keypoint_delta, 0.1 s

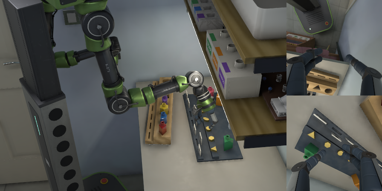R 225 1184 1394, 2 100 7, -71 -4 70, 40, tips 0 -30 146, 12 28 147, -12 28 146. L -219 1169 1812, 0 100 0, -19 -1 98, 60, tips 0 39 145, 12 -38 146, -12 -38 146. Base. Camera 2108, -3 59 81, 100 5 0

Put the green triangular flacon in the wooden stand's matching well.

R548503481489499486512502494t500500500i500499500m500500500 L500500500498500504500500496t500501500i500500500m500500500 B500500500
